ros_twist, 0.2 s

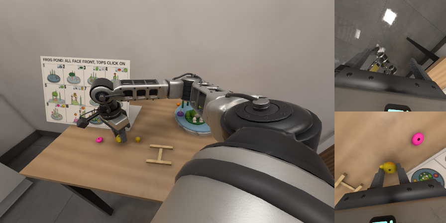R 424 -198 28, 0 1 -100, 100 1 0, 34. L 380 310 133, 0 0 -100, 70 -71 0, 110. Base. Head -53 39. Camera 91 -68 409, 46 -62 -63, -80 -60 0

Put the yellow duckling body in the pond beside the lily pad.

right_twist: {linear: {x: -0.031, y: -0.035, z: 0.142}, angular: {x: 0.00, y: -0.01, z: 0.32}}
right_gripper: {position: 0.024}
left_twist: {linear: {x: 0.000, y: 0.000, z: 0.000}, angular: {x: 0.00, y: 0.00, z: 0.00}}
left_gripper: {position: 0.110}
cmd_vel: {linear: {x: 0.000, y: 0.000}, angular: {z: 0.00}}
head: {pan: 0.00, tilt: 0.00}
